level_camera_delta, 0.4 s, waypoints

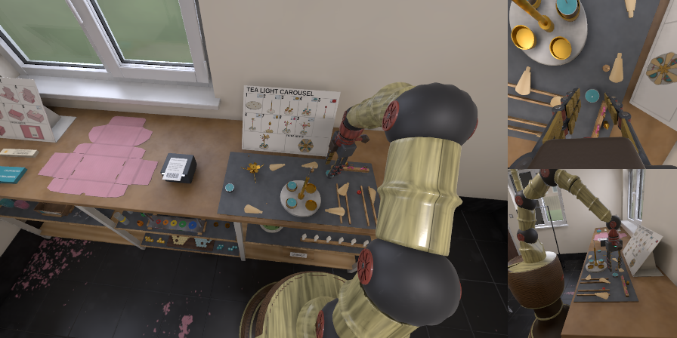R 333 784 555, -2 100 0, -19 -1 98, 52. Base. Camera 865, 0 82 57, 100 0 0

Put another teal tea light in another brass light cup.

R516503503500495499500 B500500500
